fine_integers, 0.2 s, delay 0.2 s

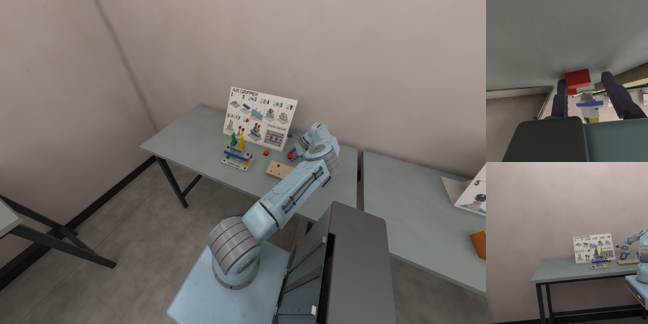R 35 -632 18, 52 27 -81, -44 90 1, 48. Camera -24 113 684, 31 -61 -73, -89 -45 0
3504,-63239,1832,-5726,24690,2002,4773

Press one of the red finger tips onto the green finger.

3453,-63137,1718,-5728,24691,1995,772
